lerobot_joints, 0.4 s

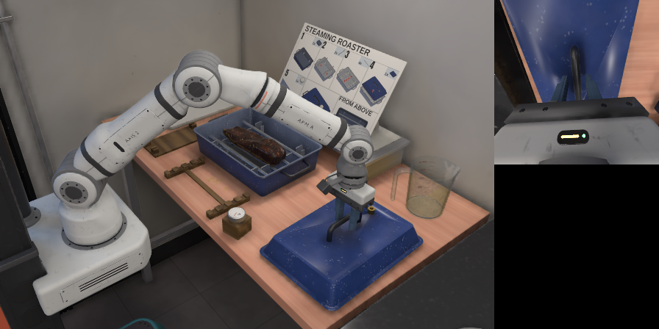R joints 40 44 77 0 59 -43, 551 -413 957, 0 0 -100, -5 100 0, 32. Torso joints 504. Base. Camera -194 -1014 1781, 49 66 -57, 80 -60 -2
{"j1.pos": 40.1, "j2.pos": 43.8, "j3.pos": 76.8, "j4.pos": 0.1, "j5.pos": 59.4, "j6.pos": -43.0, "grip.pos": 29, "t1.pos": 503.5, "forward.pos": 0.0, "left.pos": 0.0, "turn_left.pos": 0.0}

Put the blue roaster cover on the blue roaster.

{"j1.pos": 40.1, "j2.pos": 43.9, "j3.pos": 76.8, "j4.pos": 0.1, "j5.pos": 59.4, "j6.pos": -43.0, "grip.pos": 0, "t1.pos": 503.5, "forward.pos": 0.0, "left.pos": 0.0, "turn_left.pos": 0.0}
